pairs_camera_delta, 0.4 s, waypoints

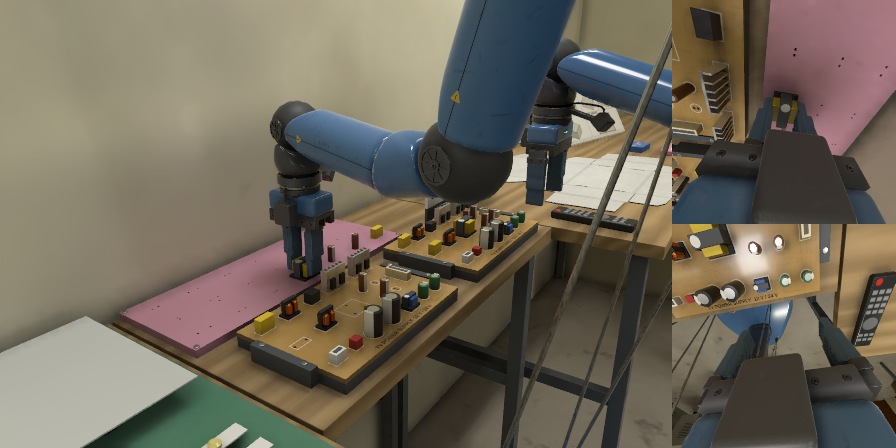R 374 -59 988, 4 94 34, 61 -29 74, 94. L -51 64 900, 4 94 33, -79 -18 59, 31. Camera 382, -4 -94 -34

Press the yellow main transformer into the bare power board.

R: position x=+0 y=+0 z=+0 | L: position x=-1 y=-11 z=-4 grip=-5
